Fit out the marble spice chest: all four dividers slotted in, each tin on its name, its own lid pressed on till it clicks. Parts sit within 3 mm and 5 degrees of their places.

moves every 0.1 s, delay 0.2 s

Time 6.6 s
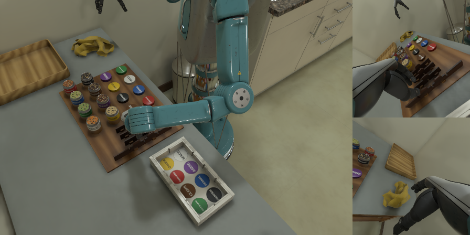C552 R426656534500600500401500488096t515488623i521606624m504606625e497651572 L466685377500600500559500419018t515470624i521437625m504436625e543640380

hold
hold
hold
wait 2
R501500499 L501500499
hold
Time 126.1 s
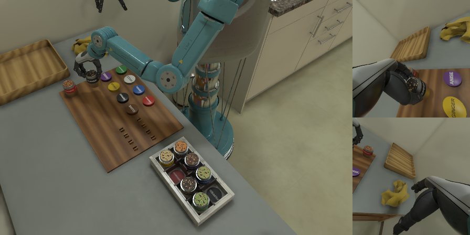C552 R426656535500600500401500488096t515488623i521606624m504606625e497651573 L420677443500600500599501485043t515484624i521425625m504425625e502645402

L538495462
L539498462e540488462
L539499462e542482462
L539499462
L538500462
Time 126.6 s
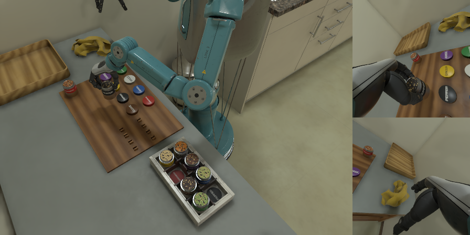C552 R426656535500600500401500488096t515488623i521606624m504606625e497651573 L438675424500600500599500485043t515484624i521425625m504425625e523640382

L538501462
L539500462
L538500463
L534500467e530445475
L530500472e527457486
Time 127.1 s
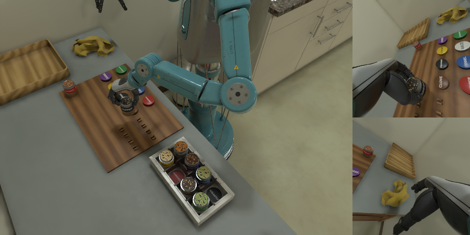C552 R426656535500600500401500488096t515488623i521606624m504606625e497651573 L459675403500600501599500485043t515484624i521425625m504425625e547619365

L530501472e535479502
L534501467e546492513
L538501462e552500522
L539500460e549505528
L539500461e543508531
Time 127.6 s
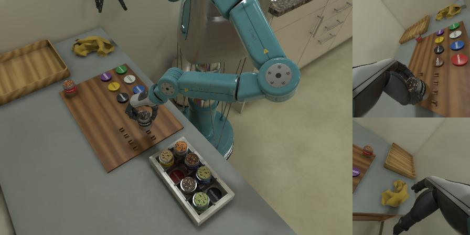C552 R426656535500600500401500488096t515488623i521606624m504606625e497651573 L479675384500600501599501484043t515484624i521425625m504425625e569607367

L540500462e536510532
L540500462e529515533
L539501462e521519532
L538501463e512524530
L538501463e504526526
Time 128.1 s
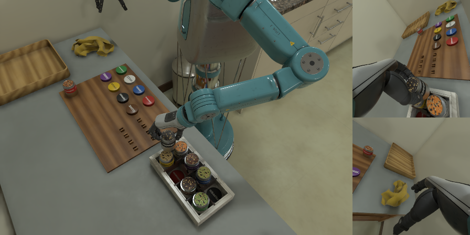C552 R426656535500600500401500488096t515488623i521606624m504606625e497651573 L498675365500600501599501485043t515484624i521425625m504425625e587614384

L538501463e500521518
L538501463e499509507
L538501463e496507501
L538501463e494504496
L536501466
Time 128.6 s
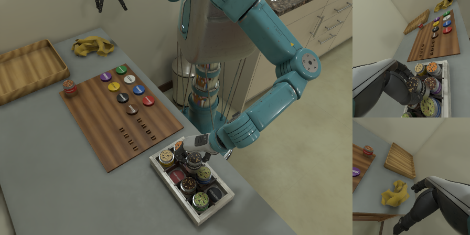C552 R426656535500600500401500488096t515488623i521606624m504606625e497651573 L519675345499600501599501485043t515484624i521425625m504425625e588623392

L529500471
L520500480
L509500490
hold
hold
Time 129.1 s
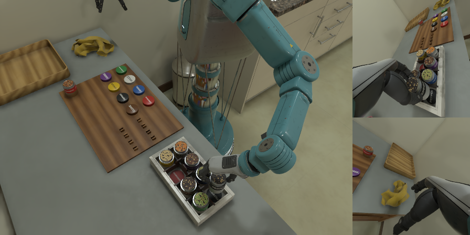C552 R426656535500600500401500488096t515488623i521606624m504606625e497651573 L532675332500600501599501484043t515484624i521425625m504425625e585621388

L500507501500500499500
L500515501
L499522500
L499527500
L500527500
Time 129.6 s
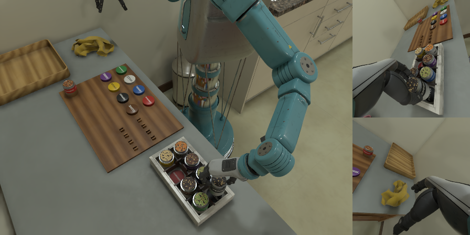C552 R426656535500600500401500488096t515488623i521606624m504606625e497651573 L532681332501600501599499484043t515484624i521425625m504425625e584623388

L500524500
L500517501
L500510500
L500504500
hold
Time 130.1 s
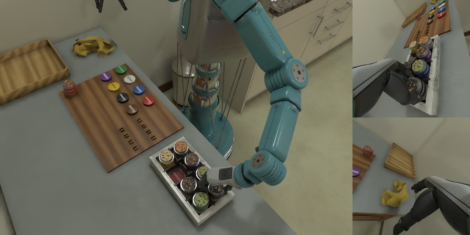C552 R426656535500600500401500488096t515488623i521606624m504606625e497651573 L532692332501600501599500484043t515484624i521425625m504425625e580628388

hold
L500500500501500500500t501490498i499506499m500503499
Lt500501500i500501500m500501500
Li500499500m500499500
Lt500501500i500498500m500498500
Lt500501500i500497500m500497500
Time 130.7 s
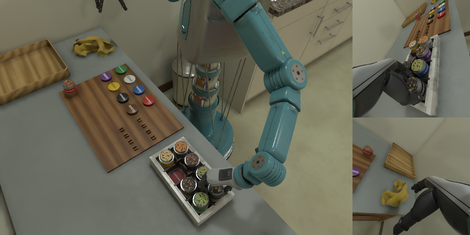C552 R426656535500600500401500488096t515488623i521606624m504606625e497651573 L532692332501600501599500484046t515486624i521425625m504424625e580628388

Lt500502500i500497500m500497500
Lt500502500
Lt500501500
hold
Li500498500
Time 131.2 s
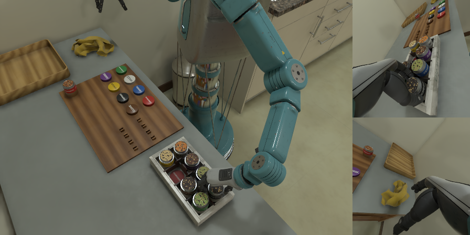C552 R426656535500600500401500488096t515488623i521606624m504606625e497651573 L532692332501600501599500484051t515488624i521422625m504421625e580628388

hold
hold
L500485500t500502500i500494500m500497500
L498471501i500493500
L491469507i500497500m500497500
L482474514
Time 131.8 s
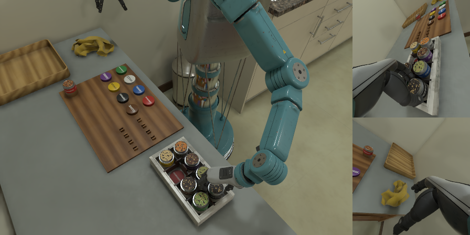C552 R426656535500600500401500488096t515488623i521606624m504606625e497651573 L532686332501600501599500484056t515489624i521417625m504418625e582625388

L472481522i500501500
L463487529500500500500i500501500
L458492533
L457495534
L457497534
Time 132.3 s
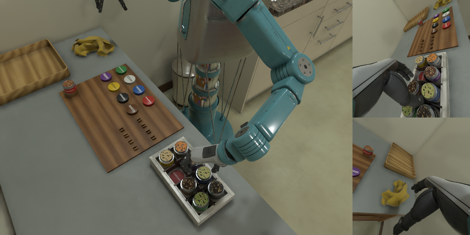C552 R426656536500600500401500488096t515488623i521606624m504606625e497651573 L513676347501600501599499485058t515490624i521417625m504417625e585625391

L457498534
L457498533
L457499533500500501500
L458499534
L458499534
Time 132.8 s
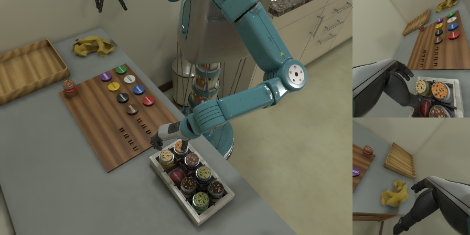C552 R426656535500600500401500488096t515488623i521606624m504606625e497651573 L492675363501600501599499485058t515490624i521417625m504417625e578630389

L458500533
L457500533
L457500534
L457500534
L458500533
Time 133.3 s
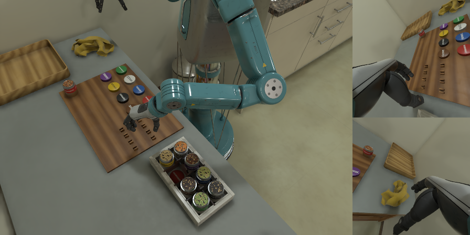C552 R426656535500600500401500488096t515488623i521606624m504606625e497651573 L469675382501600501599499485058t515490624i521417625m504417625e562637384

L458500533
L458500534
L457499534e454516515
L457500534e453515519
L457500534e454511521
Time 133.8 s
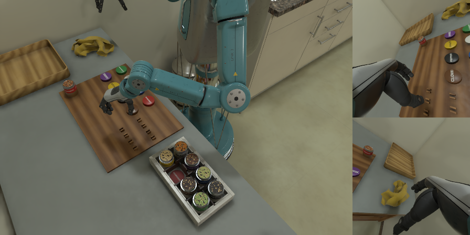C552 R426656535500600500401500488096t515488623i521606624m504606625e497651573 L446675400501600501599499485058t515490624i521417625m504417625e538645387

L458500533e455508522
L458499533e457504524
L458500534
L457501534
L458502534499500501500
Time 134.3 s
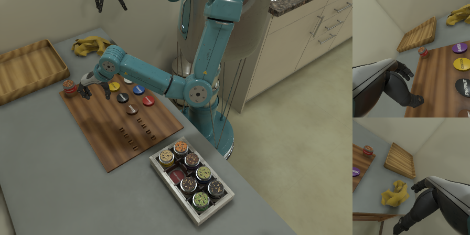C552 R426656535500600500401500488096t515488623i521606624m504606625e497651573 L420675421501600501599499485058t515490624i521417625m504417625e513648399

L458503534
L458505533
L458507534e463482520
L459510533e462475514
L461514529e466475520
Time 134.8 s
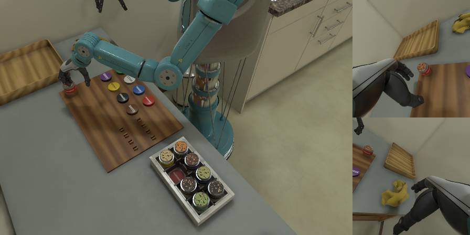C552 R426656536500600500401500488096t515488623i521606624m504606625e497651573 L400677438501600499599499484058t515490624i521417625m504417625e491642413

L471518522
L482520515
L492514506
hold
hold
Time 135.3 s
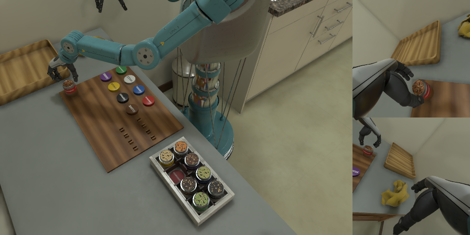C552 R426656536500600500401500488096t515488623i521606624m504606625e497651573 L386685448501600499599499485058t515490624i521417625m504417625e478632423

hold
L500506500
L499511500501501501500
L499514500
L500514499
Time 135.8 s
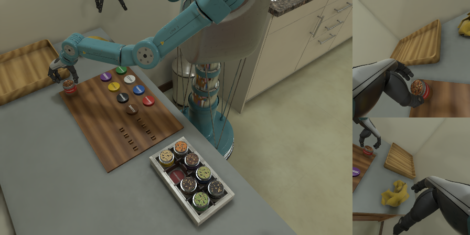C552 R426656535500600500401500488096t515488623i521606624m504606625e497651573 L386688448500600500599500484058t515490624i521417625m504417625e479633424

L500511500
L500507500
L500503500
hold
hold
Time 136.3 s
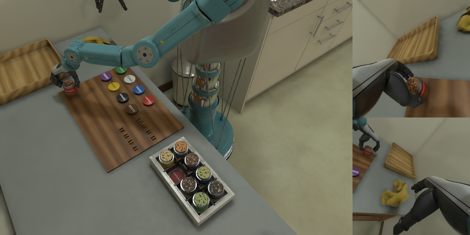C552 R426656535500600500401500488096t515488623i521606624m504606625e497651573 L386693448500600501599500484058t515490624i521417625m504417625e479633425

Lt500495500i500505500m500505500
hold
Lt500495500i500505500m500505500
Lt500496500i500505500m500505500
Lt500496500i500505500m500505500
Lt500499500i500501500m501500500
Lt500492499i500503499m500501499
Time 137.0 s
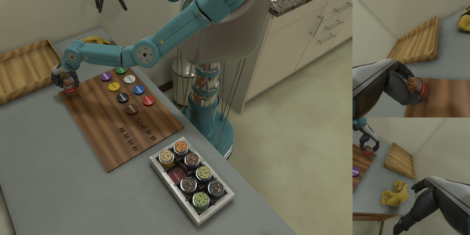C552 R426656535500600500401500488096t515488623i521606624m504606625e497651573 L386693448500600501599500484046t515485625i521424625m504424626e479633425

Lt501485498i500507499m500503499
Lt501481496i500511498m500506498
Lt501483497
Lt501482497i499513498m500508499
hold
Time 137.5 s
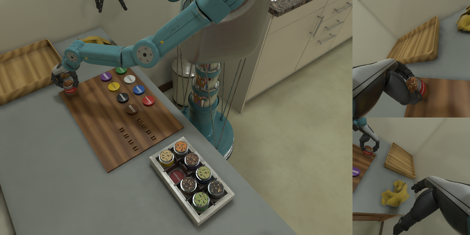C552 R426656535500600500401500488096t515488623i521606624m504606625e497651573 L386693448500600501599500484044t515483624i522424625m504423625e479633425

hold
hold
L504486497
L510473492
L521469481
L531471472e526514460
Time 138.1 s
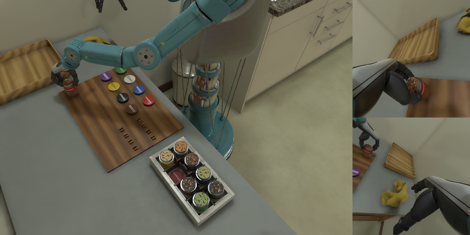C552 R426656536500600500401500488096t515488623i521606624m504606625e497651573 L388687446499600500599501484044t515483624i521425625m504424626e481635421

L538478467e531512457
L541485466e534511460
L542490465
L543493464500499499500
L543496463
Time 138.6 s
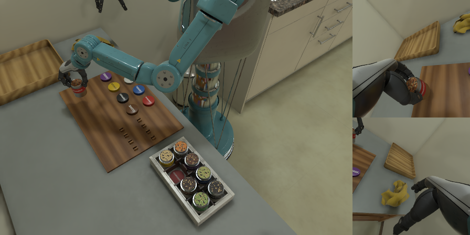C552 R426656535500600500401500488096t515488623i521606624m504606625e497651573 L407676429499600500599501484044t515483624i521425625m504424626e498642400

L543497463500500499500
L542499463
L542500463
L543500463
L543500463
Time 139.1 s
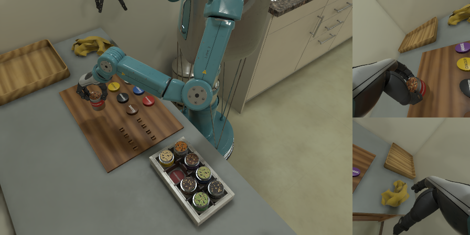C552 R426656535500600500401500488096t515488623i521606624m504606625e497651573 L433675408499600500599501484044t515483624i521425625m504424626e522640382

L543500463
L542500464
L542500464
L542500465e544470489
L542500465e543475497
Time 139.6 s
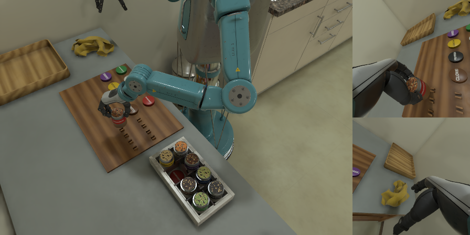C552 R426656535500600500401500488096t515488623i521606624m504606625e497651573 L454675390499600500599501484044t515483624i521425625m504424626e548625369

L542501464e542480503
L542501463
L543501463
L543500463
L543500463499499499500e528506523
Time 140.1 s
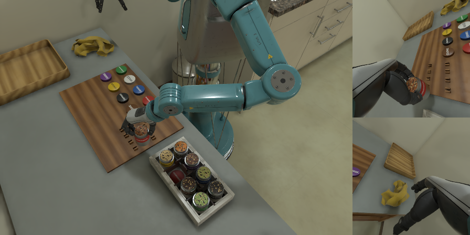C552 R426656535500600500401500488096t515488623i521606624m504606625e497651573 L476675370499600501599501484044t515483624i521425625m504424626e570615371

L543501464e522514526
L542501466e516514523
L535501471e509511516
L526501478e504507509
L514501488
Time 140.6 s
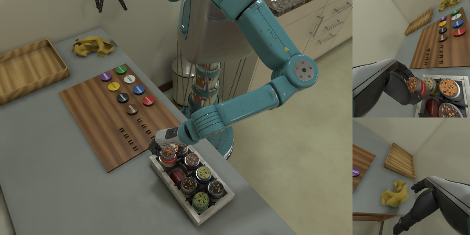C552 R426656535500600500401500488096t515488623i521606624m504606625e497651573 L498675351499600500599501485044t515483624i521425625m504424626e582620383

L505501496
hold
hold
L499508500
L499516500
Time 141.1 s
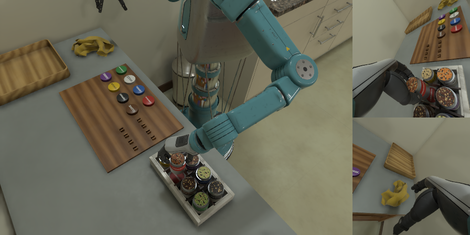C552 R426656535500600500401500488096t515488623i521606624m504606625e497651573 L502675348500600500599500485044t515483624i521425625m504424626e582620384

L499522500
L500526500
L500527500
L500524501
L500517501
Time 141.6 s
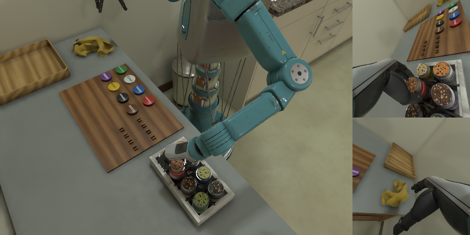C552 R426656535500600500401500488096t515488623i521606624m504606625e497651573 L502687348500600500599500485044t515483624i521425625m504424626e579625385

L500510500
L500504500
hold
hold
L500501500t501485498i500509499m500505499
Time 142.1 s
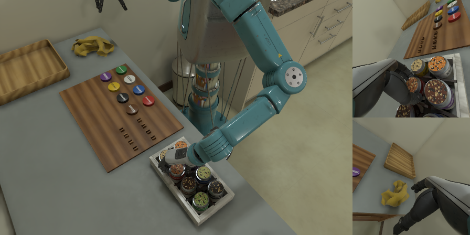C552 R426656536500600500401500488096t515488623i521606624m504606625e497651573 L502692348500600500599500485044t515484625i521424625m504424626e578627386

Lt500495500i500503500m500502500
L500500500t500501500i500499500m500499500
Lt500501500i500499500
Lt500501500i500498500m500498500
Lt500502500i500498500m500497500
Lt500502500i500497500m500497500
Li500498500
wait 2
L500484500t500502500i500498500m500497500
L499469501t500503500i500496500
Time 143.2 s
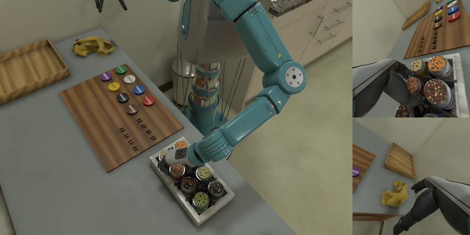C552 R426656535500600500401500488096t515488623i521606624m504606625e497651573 L502692348500600500599500485052t515487625i521420625m503420626e578627385

L495469508
L489477518i500498500
L481486531m501499500
L474493542
L471497547
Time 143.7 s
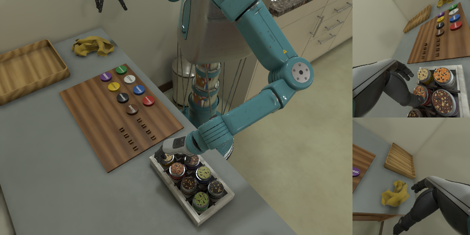C552 R426656535500600500401500488096t515488623i521606624m504606625e497651573 L498679354500600499599500485058t515490625i521417625m503417626e581623385

L470498548
L470499547
L471500547
L471500548
L470500548501501501500
